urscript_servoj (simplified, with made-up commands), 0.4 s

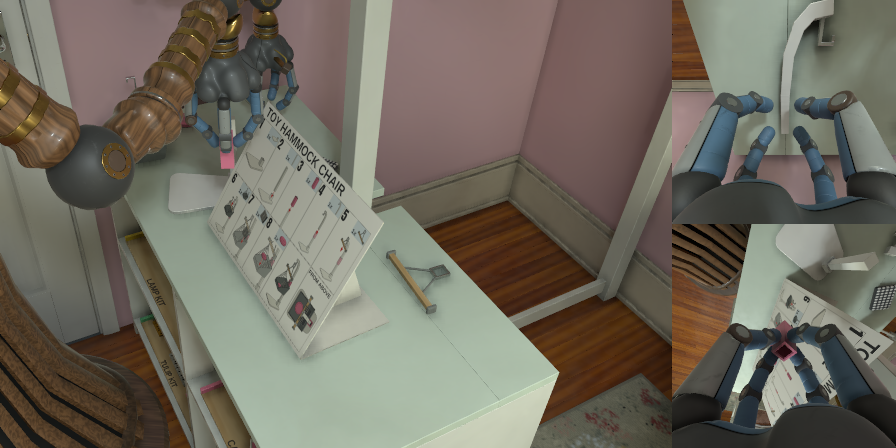R joints -10 33 -64 91 30 -105 68, 438 234 253, -1 -1 -100, 99 16 -1, 20, tips 0 -19 178, 20 0 178, 0 20 178, -20 0 178. L joints -86 -42 89 69 44 -74 58, 465 685 67, 0 -1 -100, -24 -97 1, 48, tips 0 34 178, 34 0 179, 0 -34 178, -34 0 179. Torso joints 614. Base. Camera 645 -913 1038, 1 76 -65, 100 3 5
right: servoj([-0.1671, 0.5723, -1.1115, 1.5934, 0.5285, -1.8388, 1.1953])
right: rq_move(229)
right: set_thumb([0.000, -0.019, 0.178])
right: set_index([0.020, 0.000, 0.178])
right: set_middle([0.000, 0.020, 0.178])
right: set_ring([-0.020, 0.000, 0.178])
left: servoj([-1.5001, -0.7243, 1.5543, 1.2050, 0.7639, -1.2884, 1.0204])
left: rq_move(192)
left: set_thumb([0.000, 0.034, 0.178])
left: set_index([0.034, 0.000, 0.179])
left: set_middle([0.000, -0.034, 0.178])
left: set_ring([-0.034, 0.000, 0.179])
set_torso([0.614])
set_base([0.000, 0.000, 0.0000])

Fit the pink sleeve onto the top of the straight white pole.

right: servoj([-0.4185, 0.7316, -1.0216, 1.3627, 0.6227, -1.7565, 1.2734])
right: rq_move(249)
right: set_thumb([0.000, -0.010, 0.174])
right: set_index([0.007, 0.000, 0.172])
right: set_middle([0.000, 0.007, 0.171])
right: set_ring([-0.008, 0.000, 0.172])
left: servoj([-1.4982, -0.7244, 1.5537, 1.2089, 0.7635, -1.2905, 1.0216])
left: set_middle([0.000, -0.033, 0.178])
left: set_ring([-0.034, 0.000, 0.178])
